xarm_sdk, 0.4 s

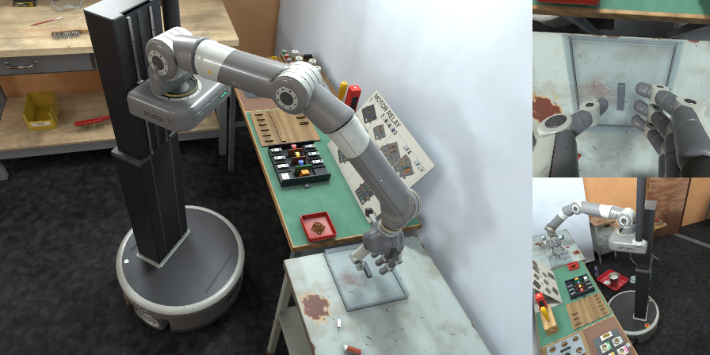R 776 -47 67, 0 0 -100, 75 66 0, 40, tips 0 -33 175, 30 30 178, 0 30 178, -30 29 178. Base. Camera 702 -803 1081, -26 65 -72, 89 45 9
arm.set_servo_cartesian([776.0, -46.9, 66.6, -180.0, 0.0, 131.4])
arm.set_gripper_position(223)
arm.move_thumb(0.0, -33.0, 175.4)
arm.move_index(30.3, 30.0, 177.7)
arm.move_middle(0.0, 30.2, 177.8)
arm.move_ring(-30.3, 29.2, 177.9)
base.move(0.0, 0.0, 0.0)

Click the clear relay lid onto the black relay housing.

arm.set_servo_cartesian([775.7, -47.1, 40.3, -180.1, 0.1, 131.4])
arm.set_gripper_position(164)
arm.move_thumb(0.0, -27.6, 175.3)
arm.move_index(30.3, 24.1, 177.7)
arm.move_middle(0.0, 23.9, 177.8)
arm.move_ring(-30.3, 23.1, 177.8)
base.move(0.1, 0.0, 0.0)
